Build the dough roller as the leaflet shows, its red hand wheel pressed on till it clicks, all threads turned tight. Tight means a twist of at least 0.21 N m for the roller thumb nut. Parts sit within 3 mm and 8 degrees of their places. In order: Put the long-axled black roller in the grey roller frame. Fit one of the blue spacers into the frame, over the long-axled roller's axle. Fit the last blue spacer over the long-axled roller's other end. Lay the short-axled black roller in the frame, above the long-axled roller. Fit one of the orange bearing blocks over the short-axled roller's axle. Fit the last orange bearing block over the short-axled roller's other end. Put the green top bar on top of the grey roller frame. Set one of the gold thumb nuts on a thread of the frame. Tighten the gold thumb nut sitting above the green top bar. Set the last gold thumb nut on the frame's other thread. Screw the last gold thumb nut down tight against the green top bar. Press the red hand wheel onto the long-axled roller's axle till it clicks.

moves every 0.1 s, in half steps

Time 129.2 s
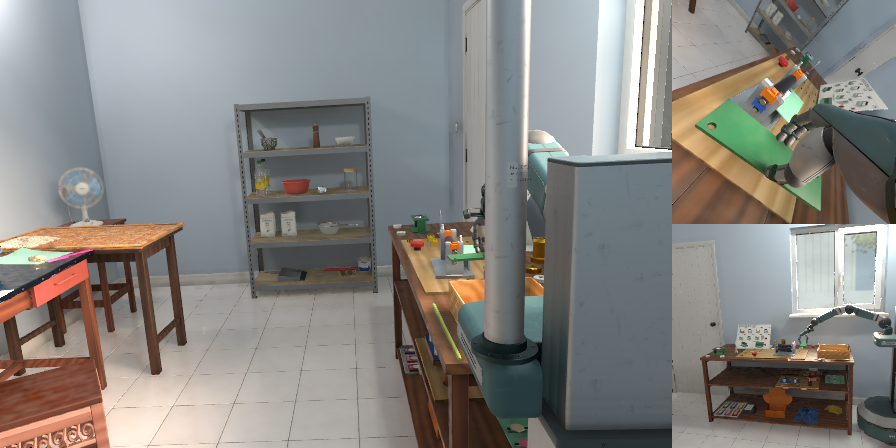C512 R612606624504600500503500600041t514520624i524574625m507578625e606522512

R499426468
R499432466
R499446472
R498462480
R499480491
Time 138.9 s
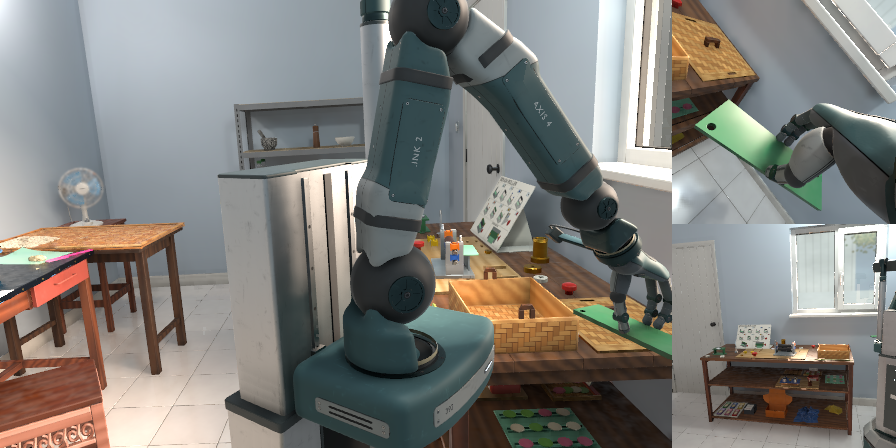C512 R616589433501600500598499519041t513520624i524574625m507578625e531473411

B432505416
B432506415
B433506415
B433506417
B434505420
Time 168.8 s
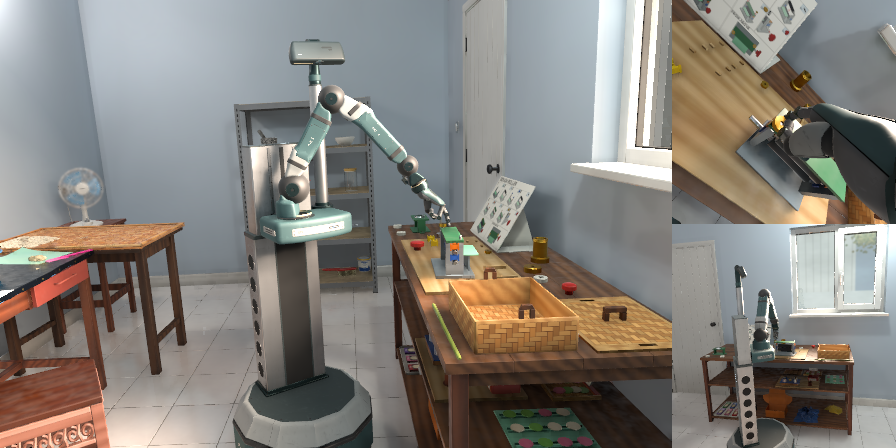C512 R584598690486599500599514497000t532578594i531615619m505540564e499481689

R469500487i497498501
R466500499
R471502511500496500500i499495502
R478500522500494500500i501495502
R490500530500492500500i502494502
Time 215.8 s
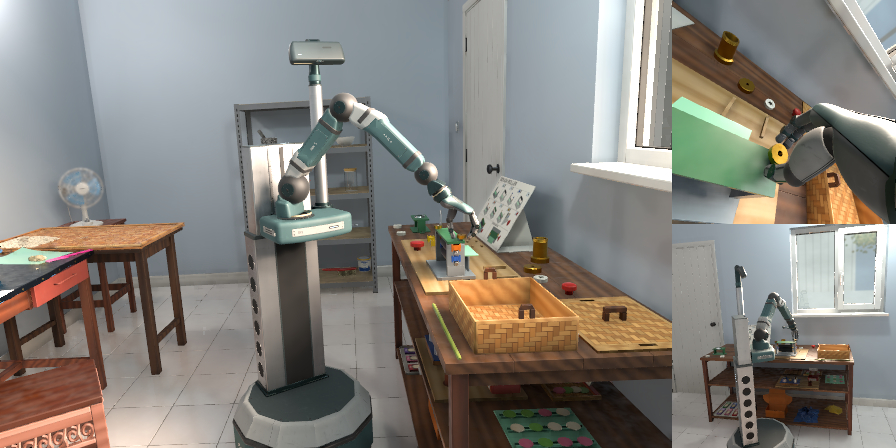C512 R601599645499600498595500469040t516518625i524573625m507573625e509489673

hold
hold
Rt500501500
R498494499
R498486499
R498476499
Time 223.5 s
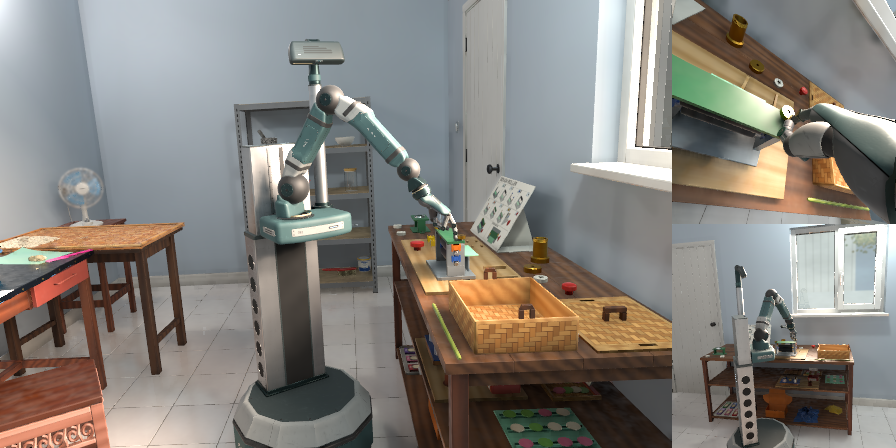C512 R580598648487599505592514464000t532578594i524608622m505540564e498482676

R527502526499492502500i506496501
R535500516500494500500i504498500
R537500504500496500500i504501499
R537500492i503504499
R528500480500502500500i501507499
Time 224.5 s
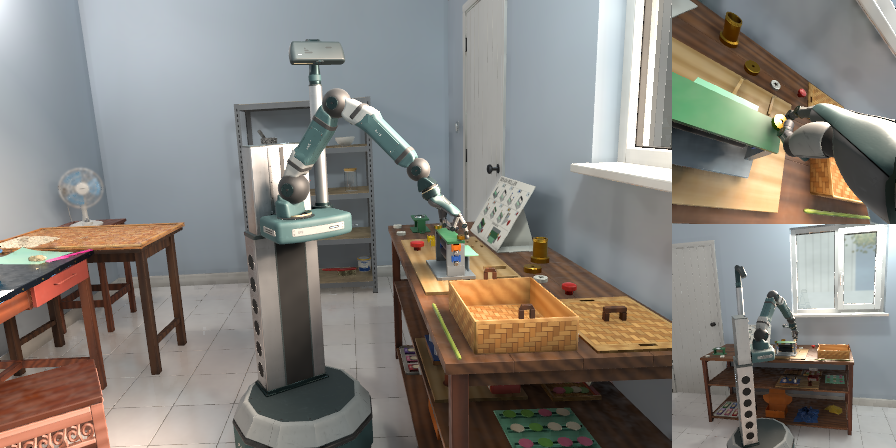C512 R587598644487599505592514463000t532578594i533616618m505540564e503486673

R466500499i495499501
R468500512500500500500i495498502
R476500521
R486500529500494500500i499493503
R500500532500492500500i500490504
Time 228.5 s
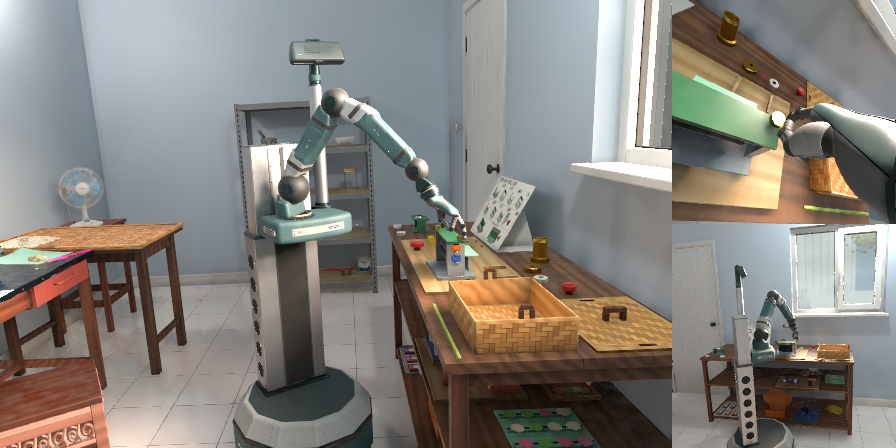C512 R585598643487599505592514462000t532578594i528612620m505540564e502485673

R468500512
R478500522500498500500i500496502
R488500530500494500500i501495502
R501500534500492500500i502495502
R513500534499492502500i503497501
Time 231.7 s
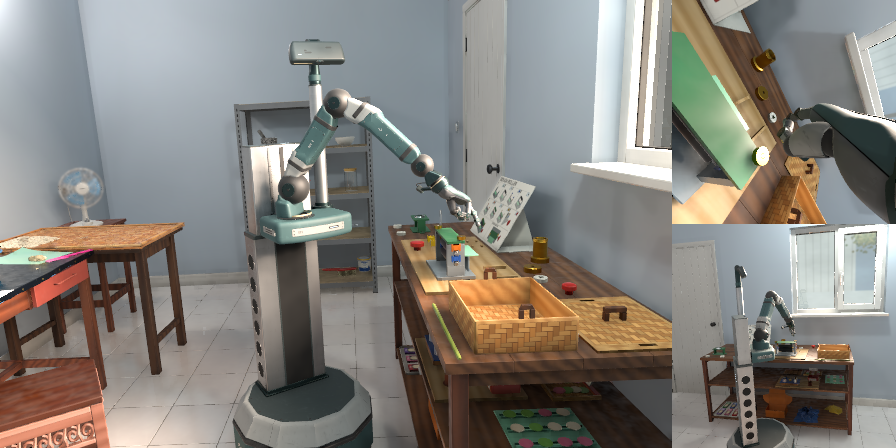C512 R601591646504594467599500511000t532578595i529610621m505540564e504486677

Rt494456530i497498502m500510540
Rt489429529i496497503m500541557
Rt487431515i496497502m501564546
Rt488450500m501556521
Rt492474495m501531503
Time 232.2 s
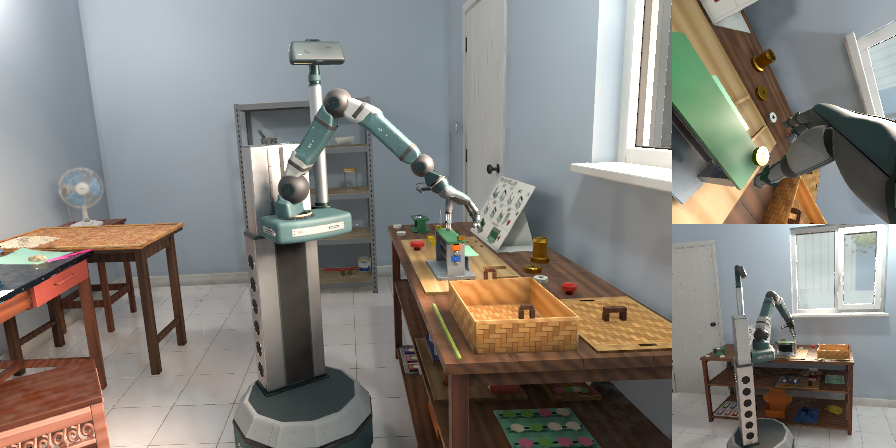C512 R601591646504595468599500511086t519500626i524607624m506595626e504486677

Rm501511499
hold
R500502500t499511501i500487502m500492500
R500508500t500516501i500484501m500489499
R500514500t500514501i500486501m500489500
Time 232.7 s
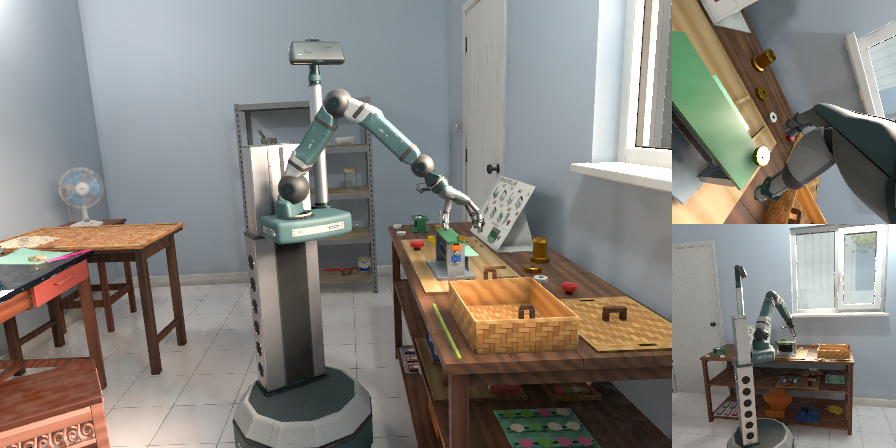C512 R601591646503595468599500511083t515498625i524595626m506598625e505486677

R498518499t500511500i500489500m500488500
R498518499t500512500i500488500m500488500
R498518499t500512500i500489500m500488500
R498518499t500510500i500489500m500488500
R500518500t500508500i500495500m500489500
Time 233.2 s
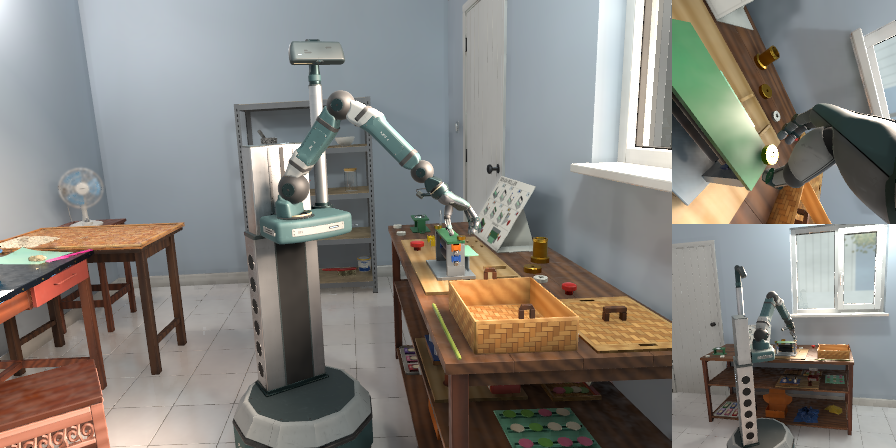C512 R601596645503595467599500510048t515516625i524578626m506580625e507487676

R500516500t500502500i500495500m500495500
R500516500t500503500m500496500
R500512500t500502499i500497499
R500506500t500501500i500499500m500499500
Rt500501500
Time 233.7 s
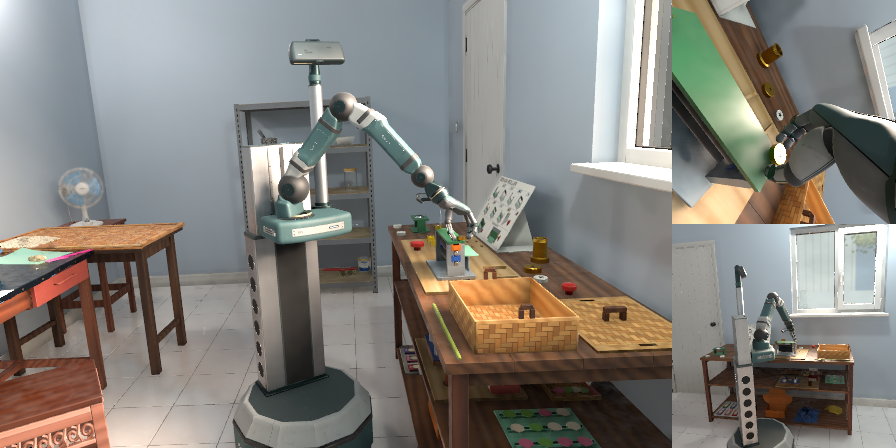C512 R601600645503595467599500510037t515521624i524572625m506573625e509489675

hold
hold
R500500500502502501500t500508500i500491500m500491500
Rt500512500i500488500m500488500
R500500500502504501500t500504499i500498499m500498499
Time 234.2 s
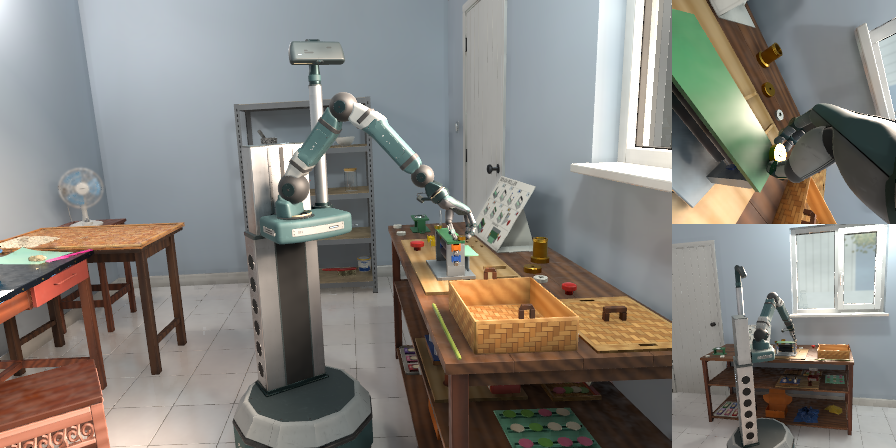C512 R601599646503595468600500509024t515526625i524565626m506566626e509489675

R500500500504504499500t502515496i499494498m500495498
R501500498504504499500t503528489i498487495m499489494
R501500498504506499500t505537484i498482494m499483493
R501498498511514500500t504535485
R501498496517522500500t504535485i497482494m499484493
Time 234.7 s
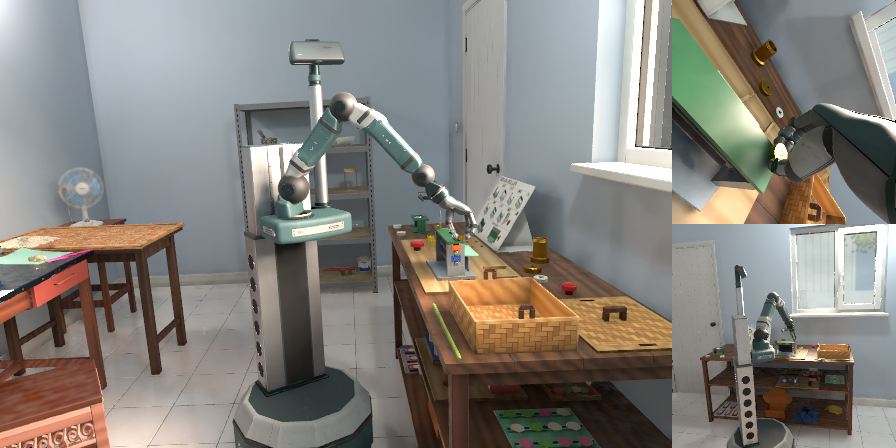C512 R600600646500597475600500501020t515530624i524563625m506565624e509489675

R502498494523530500500t504532486i497484494
R503498492526536498500t505534485
R501498492527538495500t506535484i497483494
R501498492526538492500
R498500493526538492500
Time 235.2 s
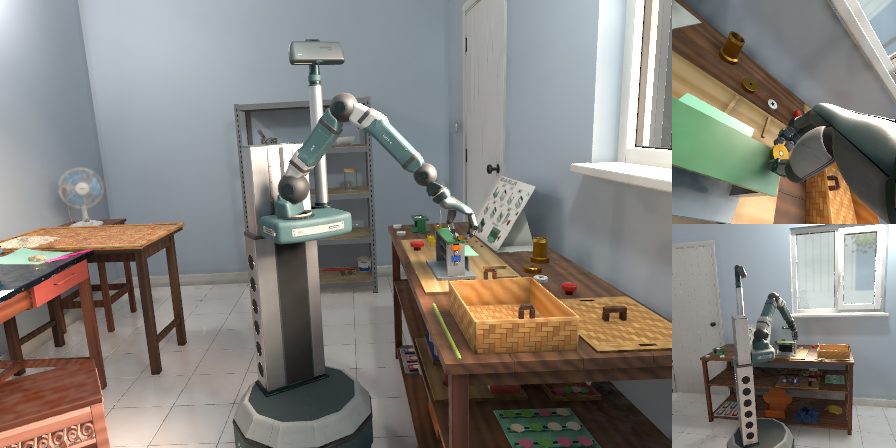C512 R601600646500600498595500469019t514529624i523563625m505565624e509489674

R498500493525538490500
R496500492523536489500
R496500492523536489500
R496500492521534488500
R496500494519530488500
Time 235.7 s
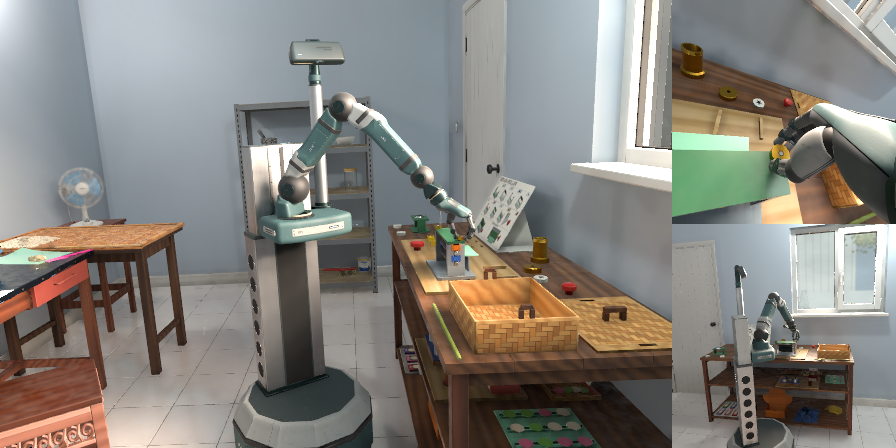C512 R601599645512598517581500442019t513530624i523562625m505565624e508489673

R496502494515524488500
R496502494511518491500
hold
R496502494503504499500
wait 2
R498500495500500500500t505519494i498492497m500491497
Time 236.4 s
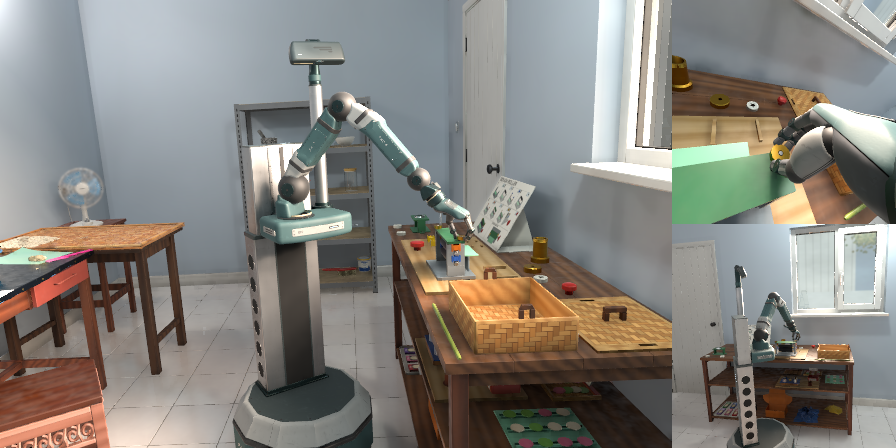C512 R601599645519596521575500434019t512530624i524562625m505566624e508489673

R498500495499498502500t499500500i499500500m500499500
R499500497497494503500t500498500i500502500m500502500
R499500497494490506500t500497500i500504500m500504500
R500500500486478510500t501492500i500509500m500509501
R503500503476464515500t502492500i500509500m501508501
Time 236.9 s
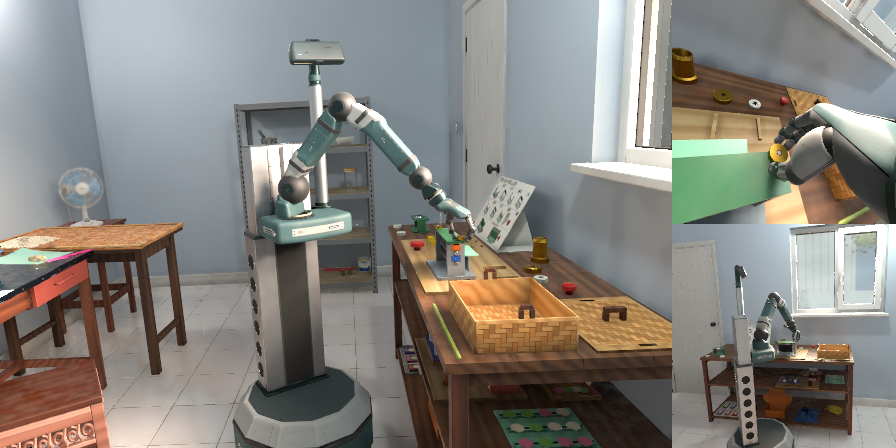C512 R600599645513598517581500441029t512525624i524568625m505570624e508489673

R504500506466448518500t503494500i500506500m501502501
R504500508460438518500t502499500i500501500
R501498509455434514500
R499500510454436510500
R499502508460446505500
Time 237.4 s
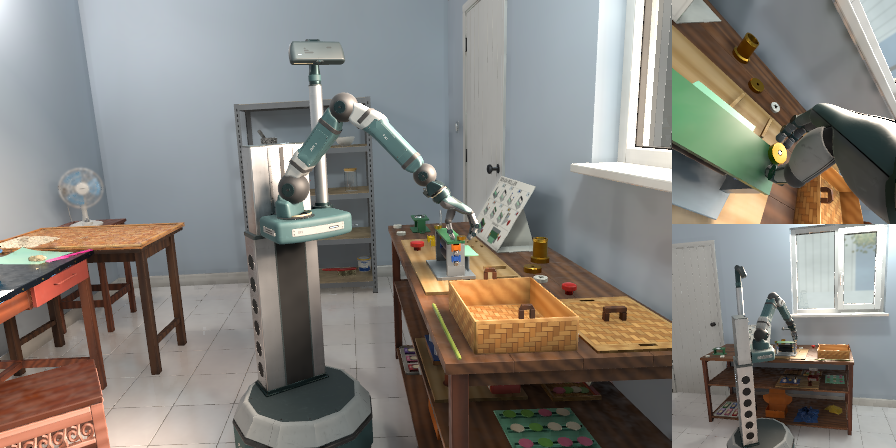C512 R601599645499598482600499491038t514520624i524573625m506573625e509489674

R500502506468458501500
R499500504481476500500
hold
hold
hold
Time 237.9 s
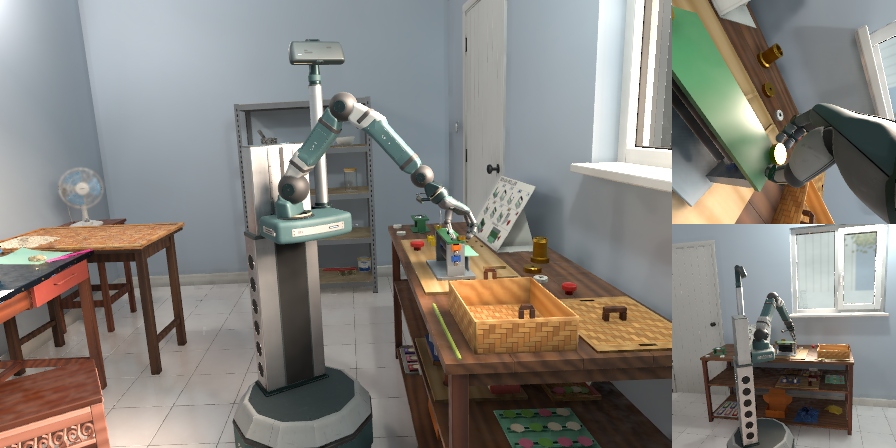C512 R601600645503594467599500511037t514520624i524573625m506573625e509489675

R500500500502502501500t501511500i500488500m500488500
R500500500502504501500
R500500500504504499500t500510500i500494500m500495500
Rt500499500i499497499m500498499
R499500497504504501500t502513496i498492497m500492496
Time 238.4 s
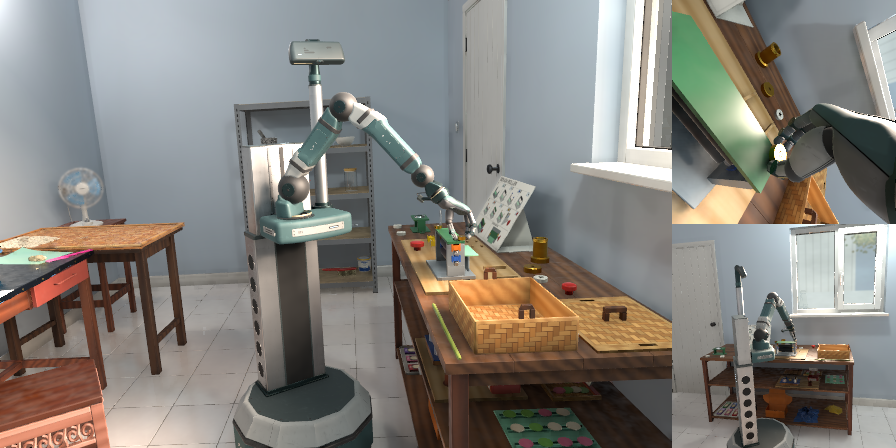C512 R601599646503595469600500508024t515527625i524565626m506566626e509489675

R501500498506506500500t503527490i497484495m499484493
R499500497511514500500t505536484i497480493m499481491
R499498496517522500500i497481493
R500498494523530500500t506536484i497480492m500481491
R500498494527536497500
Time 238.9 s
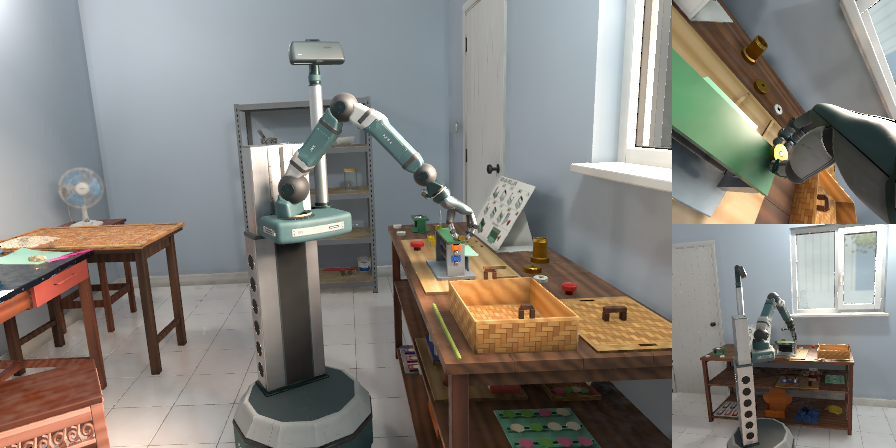C512 R601600646498599484599500489019t512529624i525562625m507564625e509489674

R499498491527538495500t508535484i496481493
R498498493525538494500t509534485i496483493m498482492
R498498493526538492500t510531487i496484494m498483493
R496498492524538491500t512529489i496485495m498484494
R496498492523536489500t513527490i496486495m498485494
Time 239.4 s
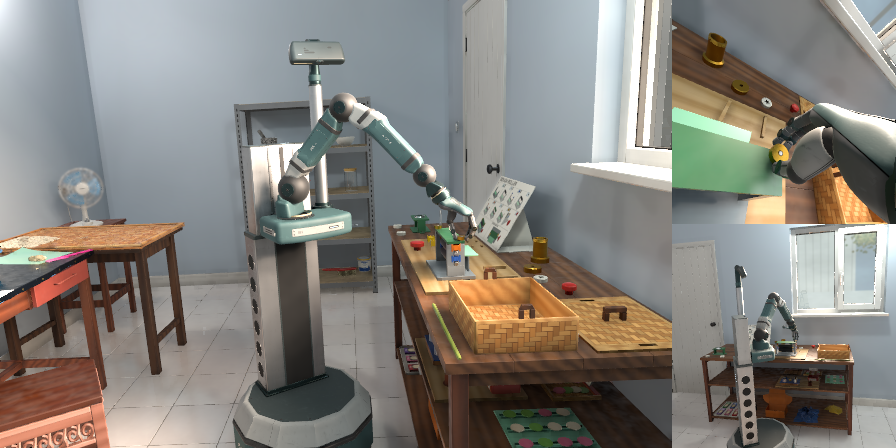C512 R601600645504600507590500456018t508530623i525562625m507564625e509489673

R496500494523534489500t514526491i496487495m498485494
R496500494521532488500t515524491i497487495m499486494
R496500494519530488500t516523492m500486495
R495500496515524488500
R495500496511518491500t517525491m499486494
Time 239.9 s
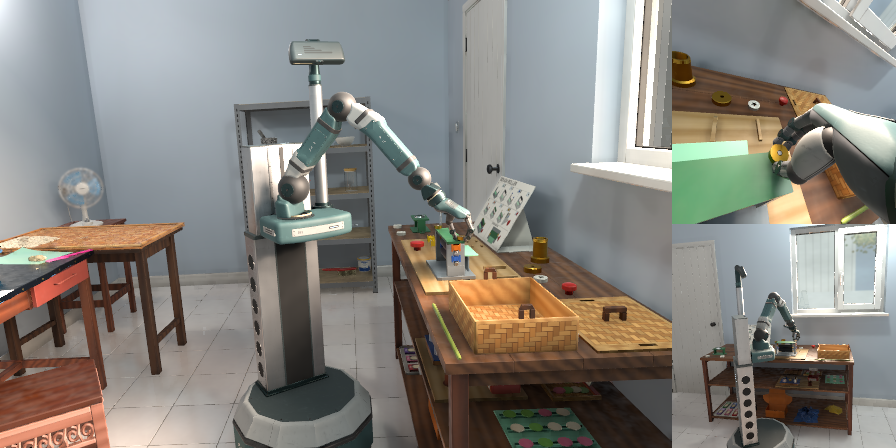C512 R601599645518596520576500435019t508530623i525562625m507565626e508489673

Rt518525491i497486495m498485494
R499500497503504499500
Rt519526490m499484493
Rt520527490i497485494
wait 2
R498500499499500502500t511514497i498492498m499492497
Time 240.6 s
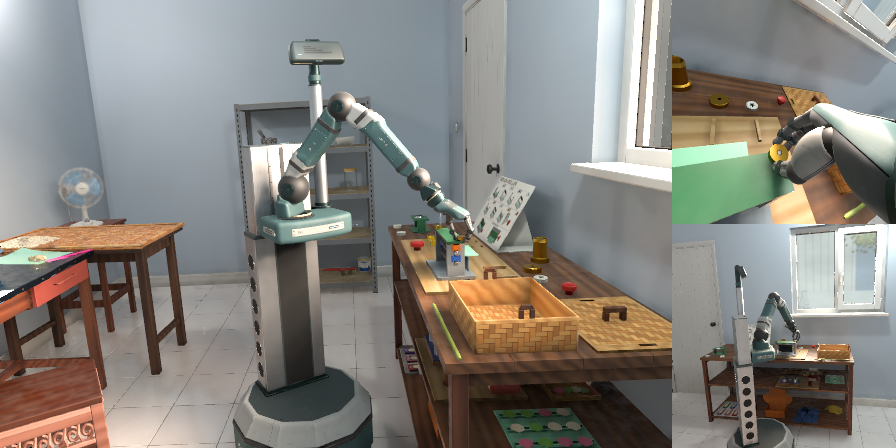C512 R600599645519596522575500434019t508530623i525562625m507565626e507489673

R500500500497496501500t499500500i499500500m499500500
R500500500495494502500t500498500i500502500m500502500
R500500500494490506500t501496500i500504500m500504500
R502502501485478512500t504491500i500510499m500508499
R504500501476464515500t507491501i499510500m500508500
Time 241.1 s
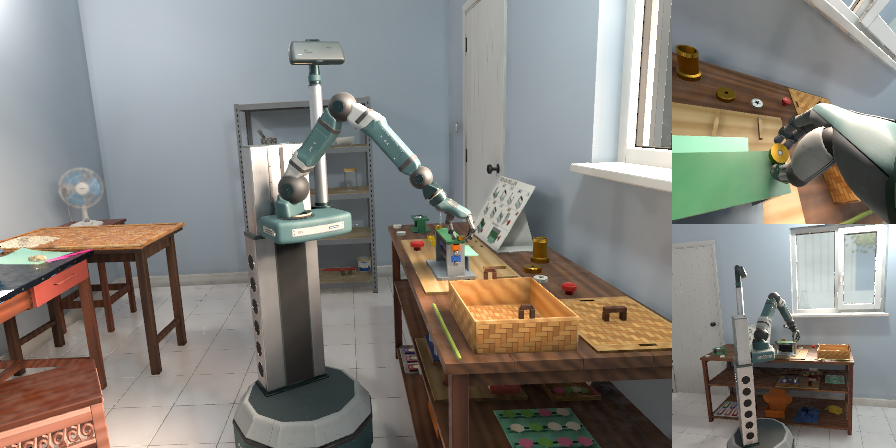C512 R601600645510598515583500444032t509523623i525570625m506572625e508489673

R504498506466450518500t506494501i499506500m500504500
R504498508460440518500t504499501i499501500
R501500509455434514500m500499500
R499502508454436510500
R499500508460446505500t501501500
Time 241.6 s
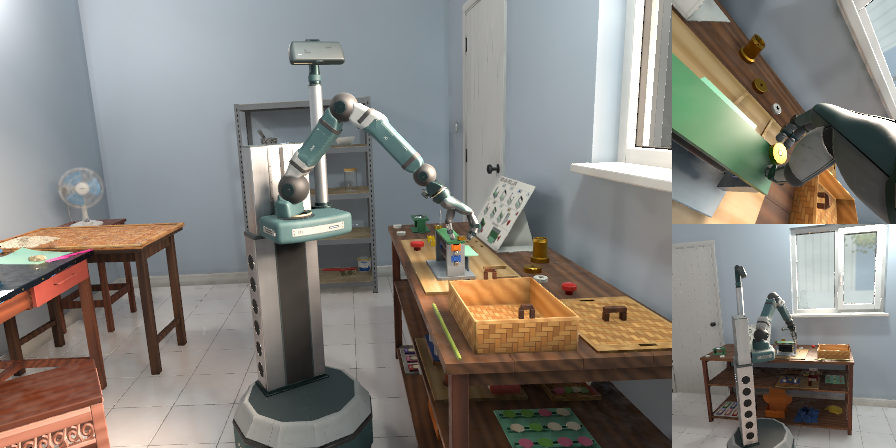C512 R601600645499598479600500496038t514520624i524573625m506574625e509489674

R499502508468458501500
R499502504481476500500
R499500502
R500500500
hold
Rt500506500i500494500m500494500
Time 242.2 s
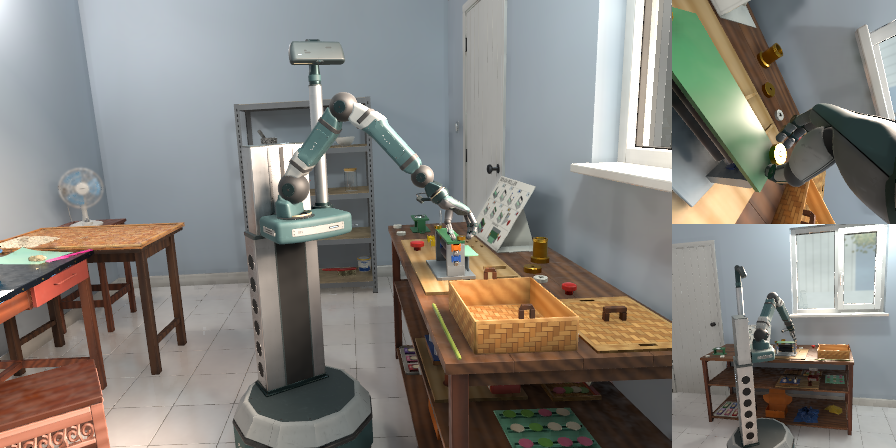C512 R601600646503595468599500510037t515521624i524573625m506573625e509489675

Rt500512500i500488500m500488500
R500500500503502499500t500506500i500494500m500494500
R500500500504504499500t501510498i499495499m500495498
R501500498504504501500t503520493i498492497m500492496
R501500498504504501500t504526490i498489496m500488494
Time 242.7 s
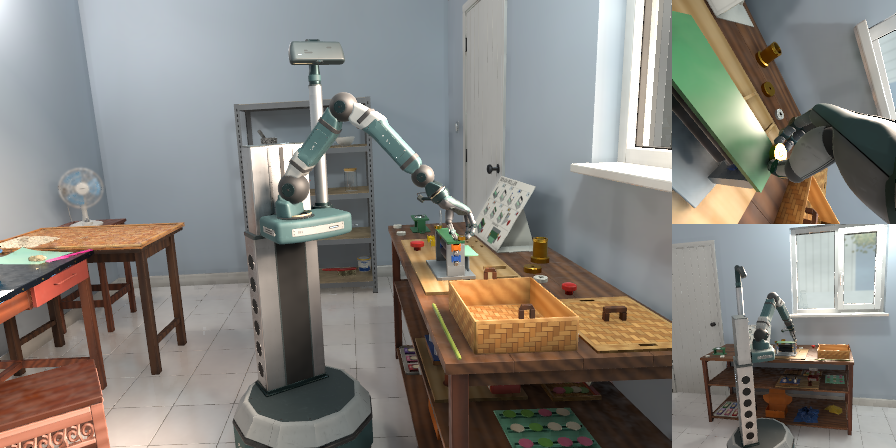C512 R601600646502595470600501508021t515529624i524565625m506566625e509489675

R501500498504506499500t503525491
R501498498511514500500t503527490i498488496m499487495
R501498496517522500500t504531487i498486495m499486494
R502498494524530498500t505534485i498485495m499484493
R501498492527536497500t507534485
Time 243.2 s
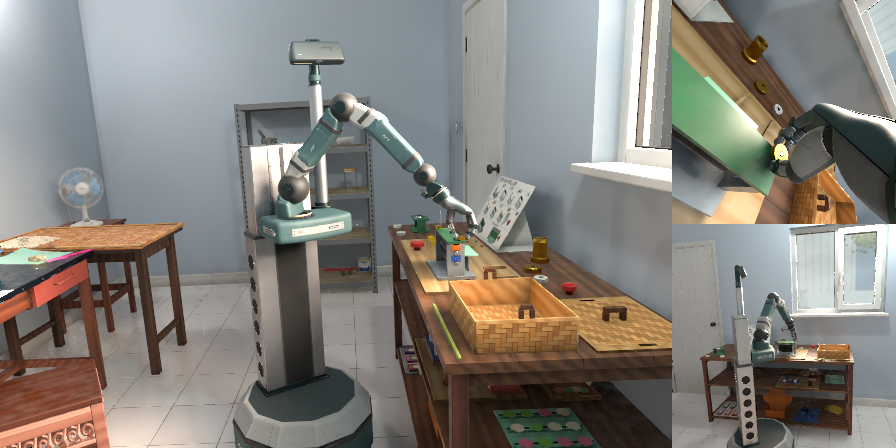C512 R601600646498599484599500489020t511529624i524563624m506566625e509489675

R501498492527538495500m499483493
R499498491525538494500
R499498491526538492500
R499498491525538490500t512533485
R497498490523538489500
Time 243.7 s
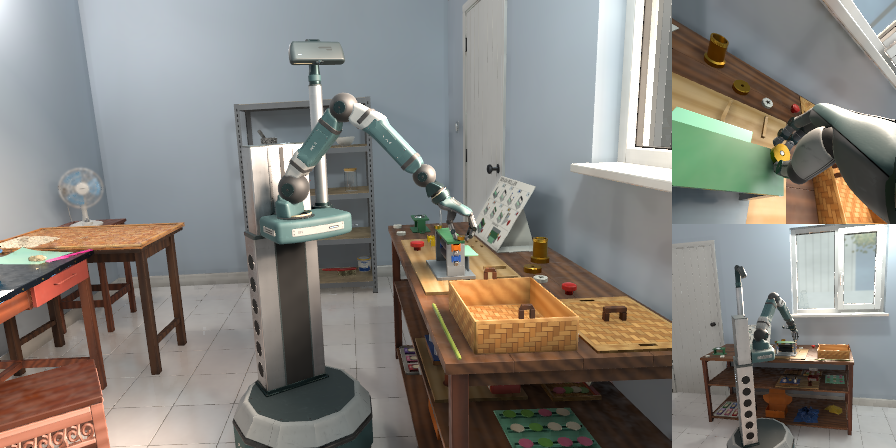C512 R601600646504600507590500457018t506531622i525562625m505566624e509489673

R497498490523536489500t516533486
R497498490521534488500
R496500494519530488500t517532486i496485494
R496500494515524488500
R498500495510518491500t519531486
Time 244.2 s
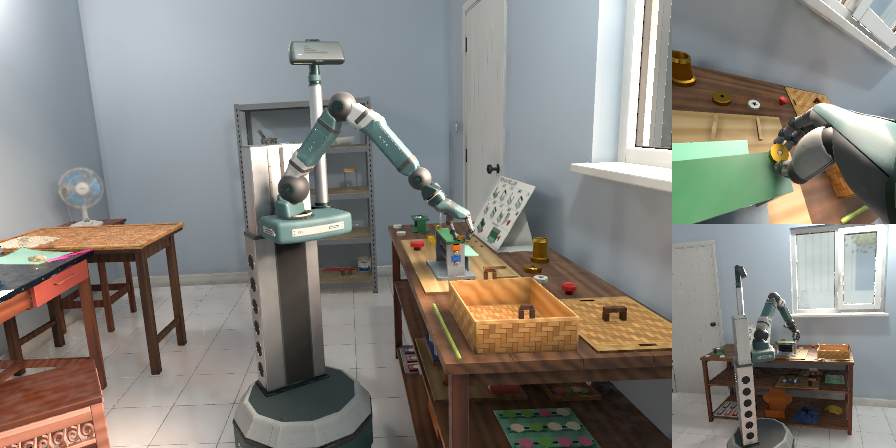C512 R600600645517596520576500436017t506532622i524563625m506565624e508489673

R497500497506510494500
Rt521531486m499485493
hold
Rt522531486m499484493
hold
Rt523532485i497483493m500483492
Rt515525491i497487495m500487495
Rt507509498i499495498m500495498
Rt500499500i500501500m499501500
Rt501497500i500503500m500503500
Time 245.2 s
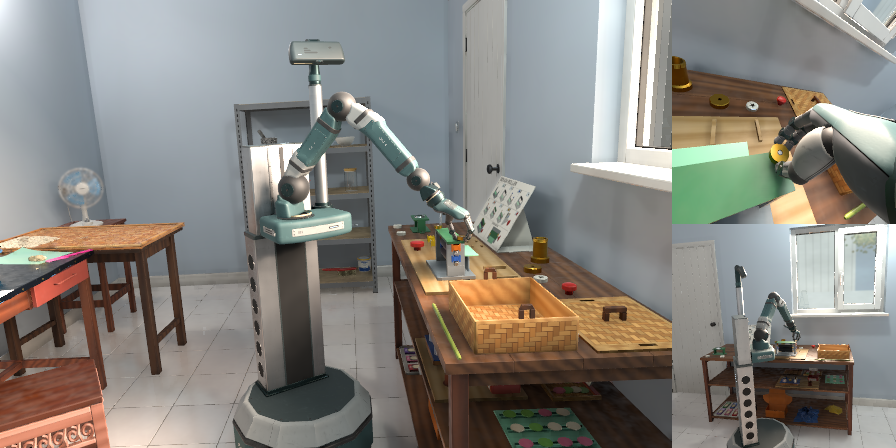C512 R600599645520596521575500433020t504531622i524565625m505567625e507489673

Rt501495500i500505500m500505500
Rt507486501i500511500m501511500
Rt510485502m501508500
Rt511487502i500505500m501503500
R500498500t506496501
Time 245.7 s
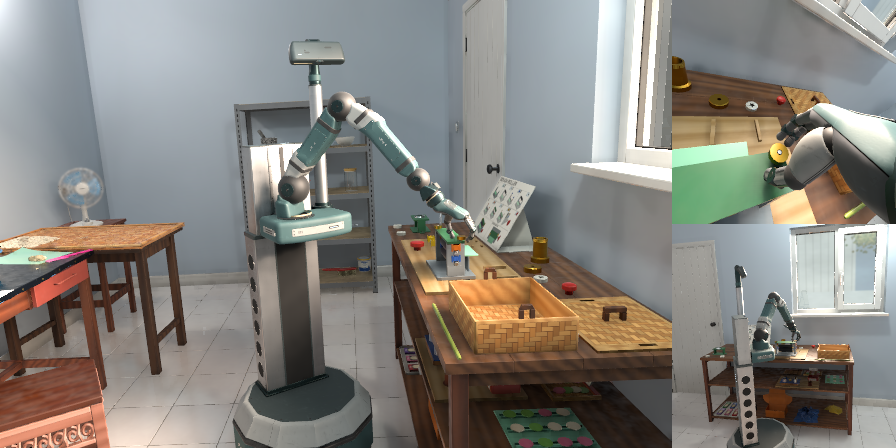C512 R600600645520596522574500433046t515515624i524576625m506576625e507489673

R500488500t501502500
R500476500t499504500
R499464502500498500500
R499456508498496499500
R499462527492486499500
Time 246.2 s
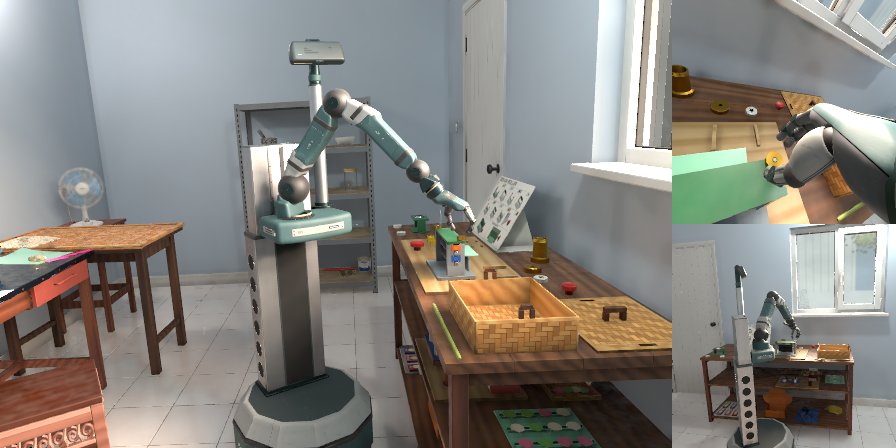C512 R600592646520596521576499435042t515518624i524576625m506575625e504486674

R497476550486476497500
R493486580477462494500
R489492604467450491500
R483494623462442489500
R475498633458438486500
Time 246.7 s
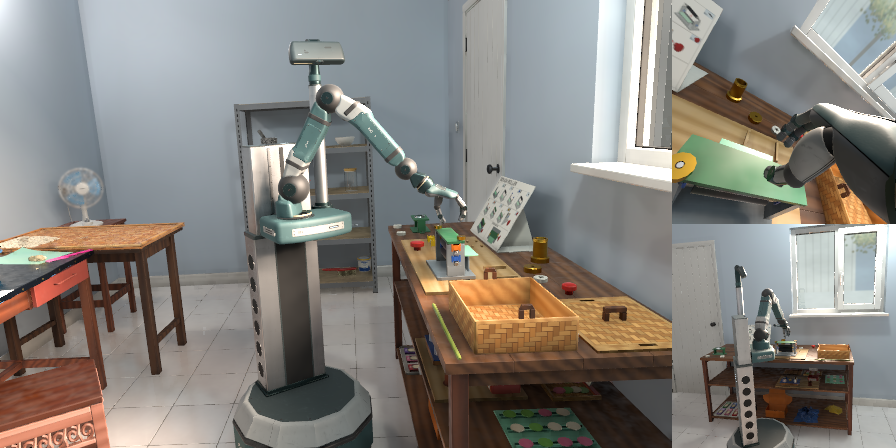C512 R597589669522598502594479474042t515518624i524576625m506575625e498481683

R465498636455436482500
R459498636454436480500
R455498635453438477500
R453500636452438475500
R453502634450438472500
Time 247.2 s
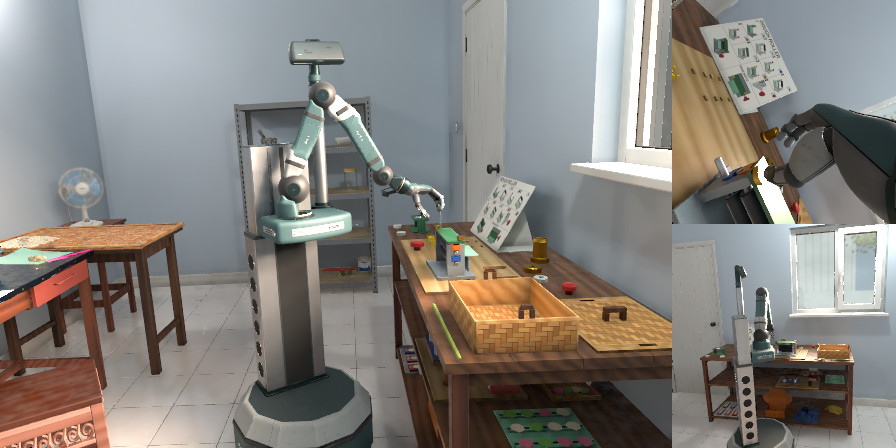C512 R587588702547586479584464541042t515518624i524576625m506575625e491478692

R456504633450438468500
R460508632449440463500
R464510634451444460500
R467512632454446456500
R466514634455450453500
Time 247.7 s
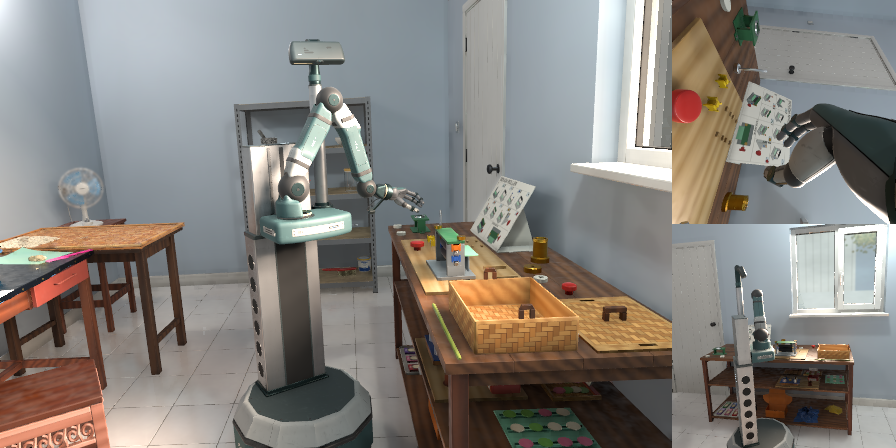C512 R579588735583551480538473589042t515518624i524576625m506575625e497482705

R463514631458454450500
R458514627461458448500
R456514616466464452500
R456512603471470456500
R464508579480478466500
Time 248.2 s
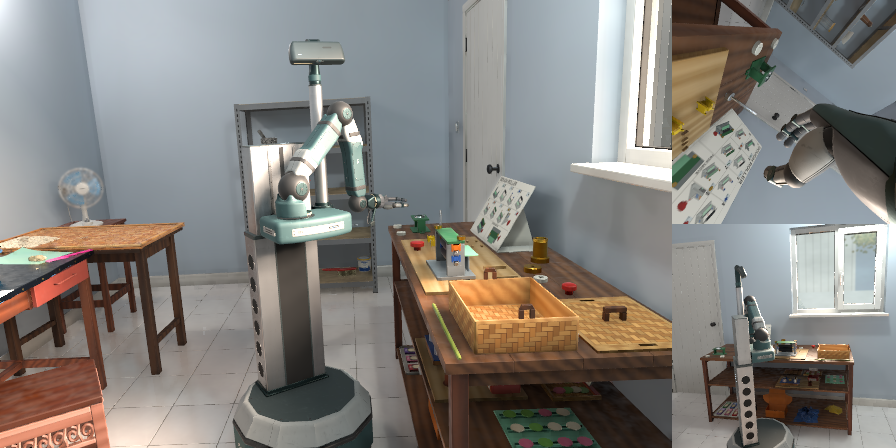C512 R570590765600508501499496600042t515518624i524576625m506575625e506494724

R473506552488486475500
R484504526
hold
hold
R499500502500500500500
B501500500
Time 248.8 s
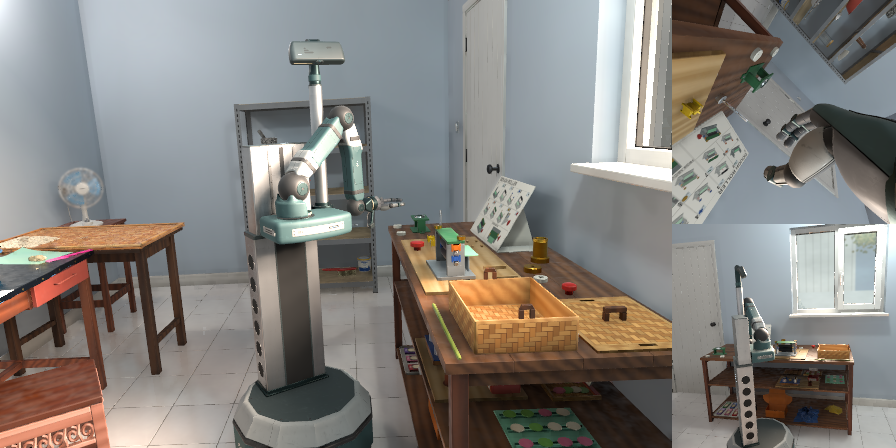C512 R567590770600500506494500600042t515518624i524576625m506575625e507498730

B510500500
B525500500
B539500500
B547500500
B547500500
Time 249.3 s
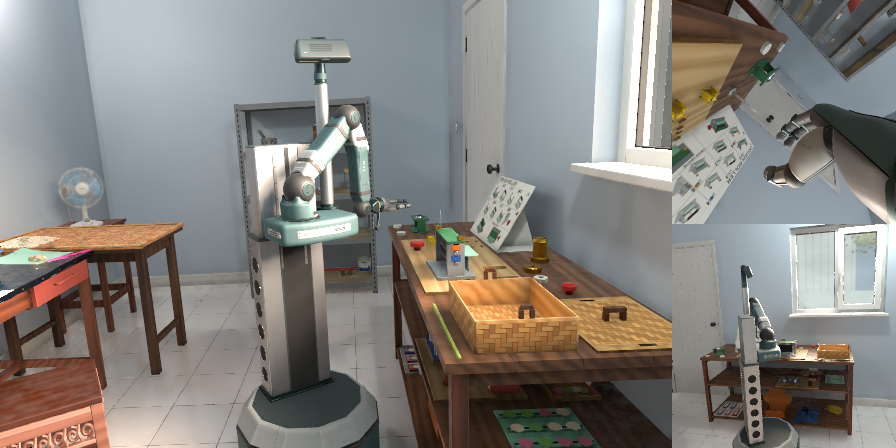C512 R574590757600500506494500600042t515518624i524576625m506575625e514498717

B538500500
B522500500
hold
hold
hold
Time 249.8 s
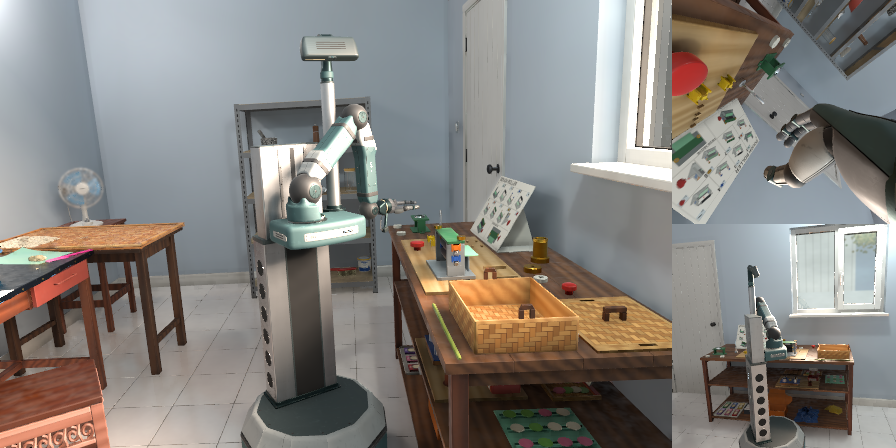C512 R579590748600500506494500600042t515518624i524576625m506575625e519498708

hold
hold
hold
R500522500t500493500i500507500m500507500
R501550498t500481500i500518500m500519500
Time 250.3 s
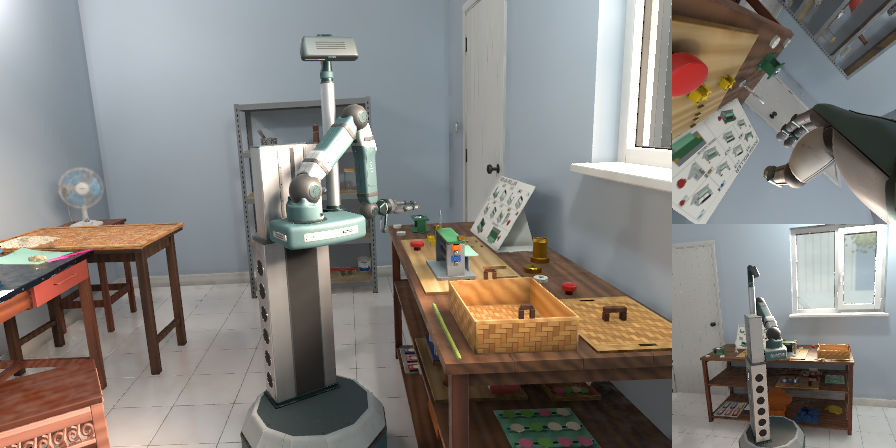C512 R579591748600500506494500600044t515517624i524577625m506577625e520499709

R500580500i500517500
R498598499
R498594499m500504500
R498580499
R498554499
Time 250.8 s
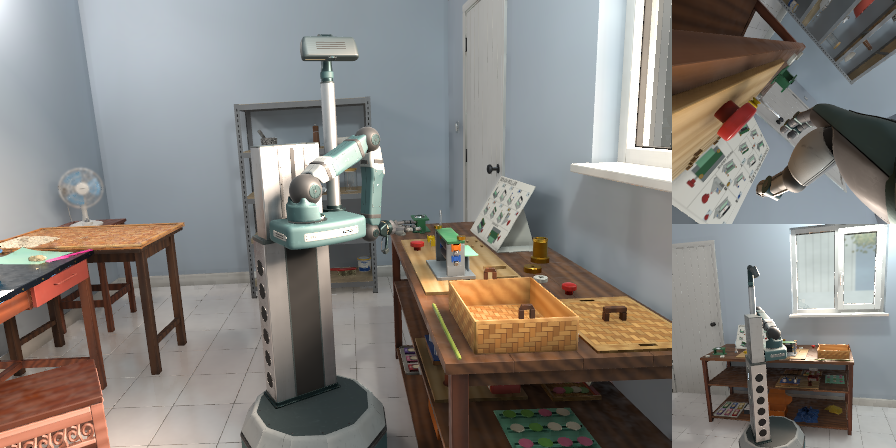C512 R579614748600500506494500600079t515499624i524594625m506594625e531521718

R498534499
R500514500
hold
R500500500
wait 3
R498518499
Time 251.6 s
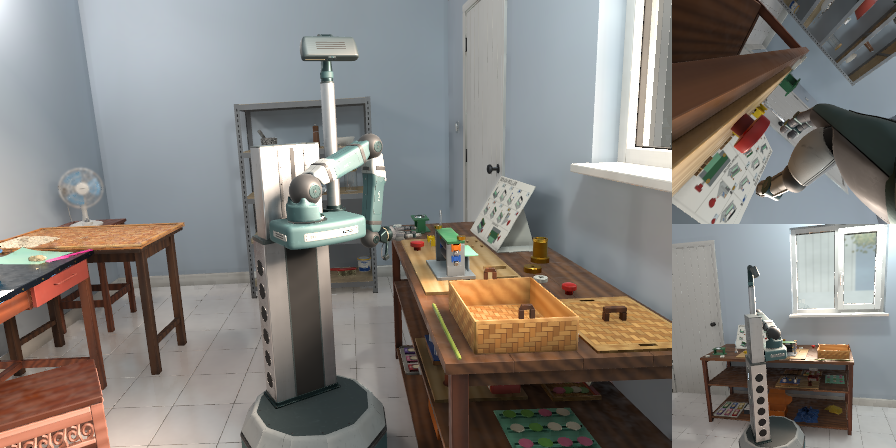C512 R579618748600500506494500600080t515499624i524594625m506594625e533525720

R499536497
R501546498
R500546500
R498538499
R498528499
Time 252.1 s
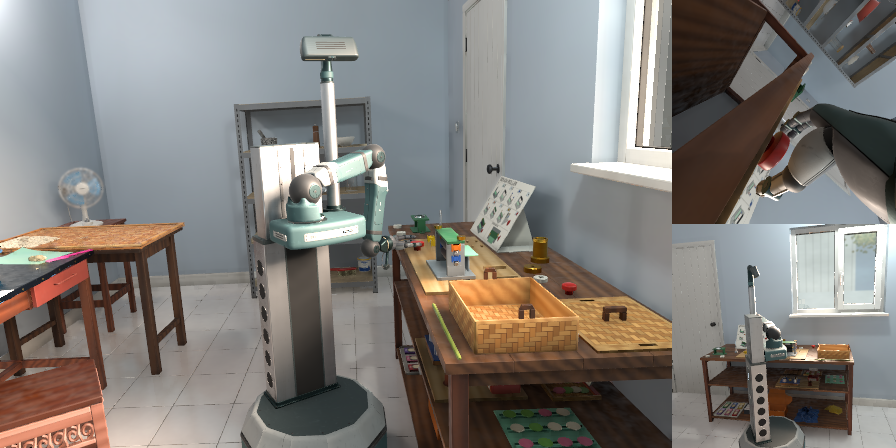C512 R579629748600500505495500600080t515499624i524594625m506594625e535536722

R500514500
hold
hold
hold
Rt500507500i500494500m500495500
hold
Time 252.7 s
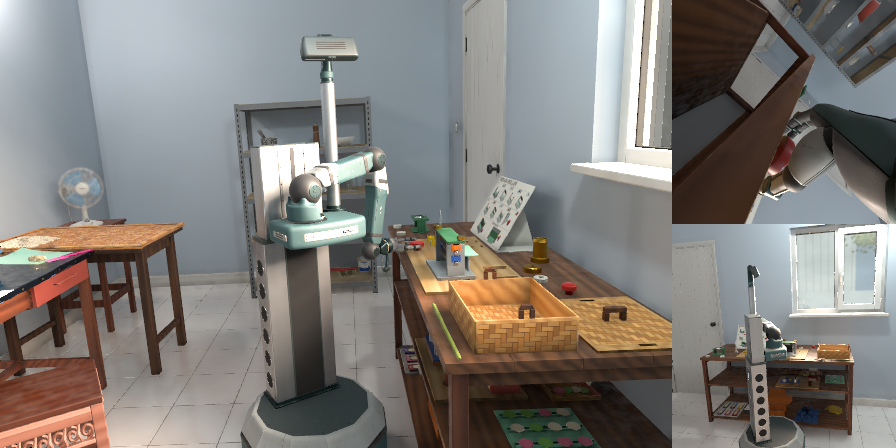C512 R579631748600500505495500600074t515503624i524590625m506592625e536538722

Rt500506500i500494500m500495500
Rt500506500i500494500m500495500
Rt500506500i500494500m500495500
Rt500505500i500494500m500495500
Rt500505500i500495500m500495500
